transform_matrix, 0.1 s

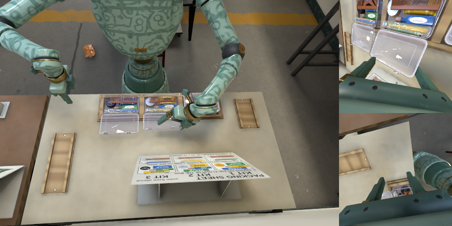R 396 -290 131, 0 0 -100, -100 0 0, 60. L 528 125 82, 0 -53 -85, 1 85 -53, 104. Base. Camera 871 47 883, -44 8 -89, 6 100 6
right matrix: 0.002 -1.000 -0.001 0.396 -1.000 -0.002 -0.004 -0.290 0.004 0.001 -1.000 0.131; gripper: 0.060
left matrix: -1.000 0.011 -0.004 0.528 0.011 0.849 -0.527 0.125 -0.002 -0.527 -0.850 0.082; gripper: 0.104
base: 0.000 0.000 0.000

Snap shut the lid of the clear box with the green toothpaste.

right matrix: 0.002 -1.000 -0.001 0.395 -1.000 -0.002 -0.005 -0.290 0.005 0.001 -1.000 0.131
left matrix: -1.000 0.012 -0.004 0.511 0.012 0.849 -0.528 0.125 -0.003 -0.528 -0.849 0.113
